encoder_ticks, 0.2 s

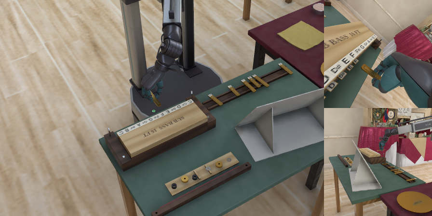R joints 32 76 120 -35 -60 71, 559 -417 99, -1 1 -100, 2 -100 -1, 13, tips 15 34 122, 23 63 123, 6 62 123, -8 29 64, -17 31 57. Torso joints 696. Base. Camera 1743 -938 1334, -64 30 -71, 48 87 -7
2411,2913,120,1646,1368,2852,13,15,34,122,23,63,123,6,62,123,-8,29,64,-17,31,57,696,0,0,2048

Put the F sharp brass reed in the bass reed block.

2438,2904,136,1642,1393,2841,0,16,48,116,23,55,121,6,55,120,-8,29,62,-17,31,57,696,0,0,2048
